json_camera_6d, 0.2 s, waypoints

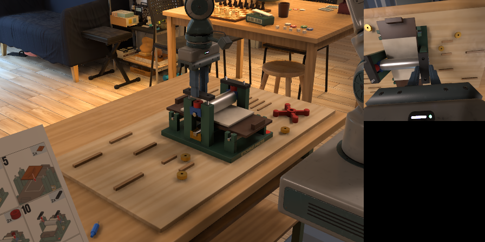R 45 -80 1204, 1 91 42, -67 32 -67, 23. Base. Camera 615, -2 -91 -42
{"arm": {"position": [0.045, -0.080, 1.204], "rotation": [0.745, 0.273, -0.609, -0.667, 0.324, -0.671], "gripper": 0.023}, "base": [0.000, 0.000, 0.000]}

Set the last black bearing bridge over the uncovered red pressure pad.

{"arm": {"position": [0.045, -0.070, 1.209], "rotation": [0.742, 0.274, -0.612, -0.670, 0.320, -0.670], "gripper": 0.000}, "base": [0.000, 0.000, 0.000]}
